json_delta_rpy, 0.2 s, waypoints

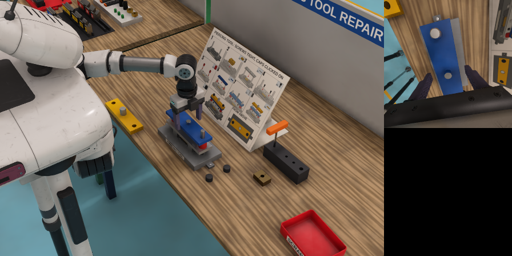R 641 130 114, 1 -1 -100, 100 0 1, 78. Base. Camera -26 -871 1140, 42 62 -66, 82 -57 -1

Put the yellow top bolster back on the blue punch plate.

{"arm": {"position": {"x": -0.5, "y": 1.0, "z": 13.4}, "rotation": {"roll": 0.0, "pitch": 0.1, "yaw": 0.2}}}
